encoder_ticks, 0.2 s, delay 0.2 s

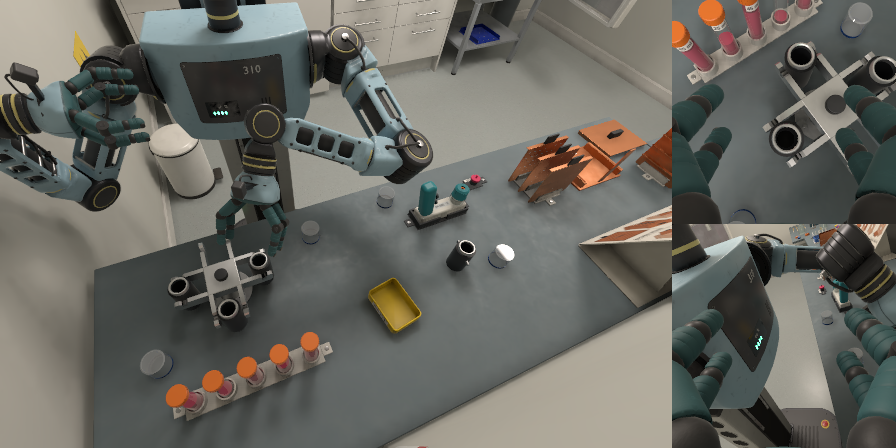R joints 14 30 35 140 -38 99 -92, 225 -175 1187, -18 97 -16, 95 13 -29, 85, tips 19 -51 131, 19 51 131, -19 51 131, -19 -51 131. L joints 65 24 -68 131 -140 97 -27, 421 -25 1004, 59 -29 -76, -45 -89 0, 84, tips 19 50 131, 19 -50 131, -19 -51 131, -19 50 131. Torso joints 670. Base. Camera 770 40 1541, -54 16 -82, 23 97 4
2203,2386,2442,3639,1610,3169,999,85,19,-51,131,19,51,131,-19,51,131,-19,-51,131,2783,2319,1278,3535,450,3153,1735,84,19,50,131,19,-50,131,-19,-51,131,-19,50,131,670,0,0,2048

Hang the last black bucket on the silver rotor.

2205,2388,2441,3639,1611,3168,1000,85,19,-51,131,19,50,131,-19,50,131,-19,-50,131,2906,2448,1352,3562,619,3185,1777,85,19,50,131,19,-51,131,-19,-51,131,-19,51,131,669,0,0,2048
